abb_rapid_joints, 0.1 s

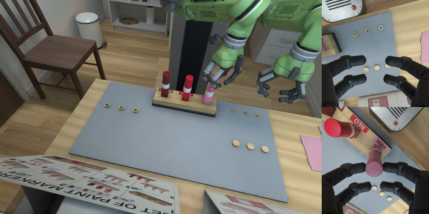R joints -44 -2 44 67 123 142 35, 395 100 904, 0 -2 -100, -68 73 -2, 23, tips 19 -21 131, 18 19 131, -18 15 130, -18 -15 130. L joints 12 -24 59 78 120 148 4, 425 271 915, 0 0 -100, 25 97 0, 30, tips 18 23 131, 18 -23 131, -18 -23 131, -18 23 131. Torso joints 770. Base. Camera 913 -11 1326, -65 -11 -76, -21 98 4
T_ROB_R: MoveAbsJ [-43.9,-2.0,44.3,67.2,123.5,142.1,34.8], vmax, fine, tool0;
T_ROB_R: g_MoveTo 23.4;
T_ROB_R: Set_thumb [18.6,-20.8,131.2];
T_ROB_R: Set_index [18.4,18.6,131.0];
T_ROB_R: Set_middle [-18.4,15.5,129.8];
T_ROB_R: Set_ring [-18.4,-14.9,129.6];
T_ROB_L: MoveAbsJ [12.0,-24.3,58.7,78.1,119.9,147.8,3.6], vmax, fine, tool0;
T_ROB_L: g_MoveTo 29.7;
T_ROB_L: Set_thumb [18.3,23.1,130.7];
T_ROB_L: Set_index [18.4,-22.6,130.7];
T_ROB_L: Set_middle [-18.4,-22.6,130.7];
T_ROB_L: Set_ring [-18.4,22.6,131.1];
Set_torso [769.9];
Set_base [0.0,0.0,0.0];

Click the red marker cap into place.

T_ROB_R: MoveAbsJ [-43.8,-1.5,41.9,68.0,125.5,139.5,36.8], vmax, fine, tool0;
T_ROB_R: g_MoveTo 19.5;
T_ROB_R: Set_thumb [18.6,-19.2,130.7];
T_ROB_R: Set_index [18.4,15.9,130.0];
T_ROB_R: Set_middle [-18.4,15.0,130.1];
T_ROB_R: Set_ring [-18.4,-14.7,129.6];
T_ROB_L: g_MoveTo 29.9;
T_ROB_L: Set_thumb [18.3,23.4,130.8];
T_ROB_L: Set_index [18.4,-22.4,131.3];
T_ROB_L: Set_middle [-18.4,-22.9,131.1];
T_ROB_L: Set_ring [-18.4,22.7,131.0];
Set_base [0.0,-0.1,0.0];
